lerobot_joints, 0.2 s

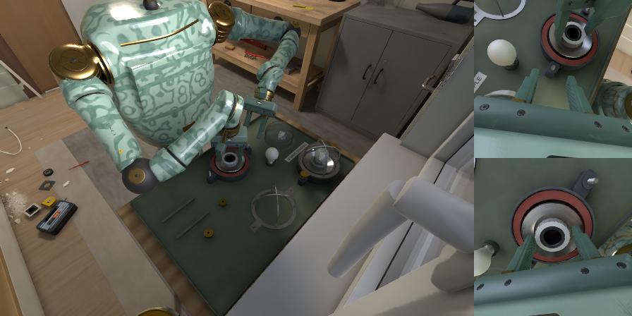R joints 62 10 -70 110 117 -146 -169, 369 4 55, 0 0 -100, -71 -70 0, 61. L joints 64 68 -79 139 78 -51 13, 359 126 80, 22 -63 -74, -95 -32 -1, 45. Torso joints 306. Base. Camera 758 -354 649, -47 47 -75, 71 70 0
{"right_j1.pos": 62.5, "right_j2.pos": 9.8, "right_j3.pos": -69.7, "right_j4.pos": 109.7, "right_j5.pos": 117.3, "right_j6.pos": -145.9, "right_j7.pos": -169.0, "right_grip.pos": 55, "left_j1.pos": 63.9, "left_j2.pos": 67.8, "left_j3.pos": -79.2, "left_j4.pos": 139.2, "left_j5.pos": 78.5, "left_j6.pos": -50.6, "left_j7.pos": 12.6, "left_grip.pos": 41, "t1.pos": 306.1, "forward.pos": 0.0, "left.pos": 0.0, "turn_left.pos": 0.0}

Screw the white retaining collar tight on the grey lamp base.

{"right_j1.pos": 62.5, "right_j2.pos": 9.8, "right_j3.pos": -69.7, "right_j4.pos": 109.7, "right_j5.pos": 117.3, "right_j6.pos": -146.0, "right_j7.pos": -169.0, "right_grip.pos": 55, "left_j1.pos": 60.0, "left_j2.pos": 65.4, "left_j3.pos": -79.4, "left_j4.pos": 136.6, "left_j5.pos": 72.6, "left_j6.pos": -45.2, "left_j7.pos": 12.5, "left_grip.pos": 41, "t1.pos": 306.1, "forward.pos": -0.1, "left.pos": 0.2, "turn_left.pos": 0.0}
